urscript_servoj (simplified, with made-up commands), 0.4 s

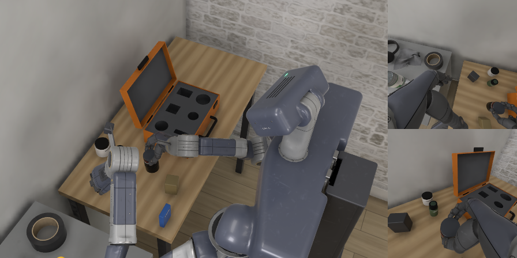R joints 35 23 -69 107 -17 -90 99, 513 -130 962, 40 27 -87, 57 -82 0, 43, tips 15 16 124, 24 72 125, 6 74 125, -10 42 56, -22 42 51. L joints 37 77 -64 104 65 -96 106, 499 82 1139, -3 -59 -81, -76 -52 40, 96, tips 15 12 123, 21 -106 124, 4 -106 125, -13 -107 122, -28 -104 102. Torso joints 659. Base. Camera -43 728 2324, 27 -58 -77, -90 -43 1
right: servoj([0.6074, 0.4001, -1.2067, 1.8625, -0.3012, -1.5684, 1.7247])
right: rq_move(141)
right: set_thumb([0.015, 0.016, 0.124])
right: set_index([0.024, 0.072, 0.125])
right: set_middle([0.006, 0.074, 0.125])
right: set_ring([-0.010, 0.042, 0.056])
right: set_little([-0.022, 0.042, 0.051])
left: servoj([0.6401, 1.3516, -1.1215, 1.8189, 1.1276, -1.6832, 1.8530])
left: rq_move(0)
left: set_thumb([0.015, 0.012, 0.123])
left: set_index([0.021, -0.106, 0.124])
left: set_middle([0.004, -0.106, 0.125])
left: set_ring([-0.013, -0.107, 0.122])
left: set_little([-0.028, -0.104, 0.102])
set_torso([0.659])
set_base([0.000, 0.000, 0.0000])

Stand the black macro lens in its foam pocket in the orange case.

right: servoj([0.6231, 0.5766, -1.0438, 1.7862, -0.1715, -1.6933, 1.6710])
right: rq_move(181)
right: set_thumb([0.017, 0.036, 0.120])
right: set_index([0.023, 0.062, 0.123])
right: set_middle([0.007, 0.064, 0.123])
right: set_ring([-0.010, 0.043, 0.056])
left: servoj([0.6416, 1.3493, -1.1234, 1.8214, 1.1258, -1.6823, 1.8535])
set_torso([0.660])
set_base([0.000, 0.000, 0.0002])
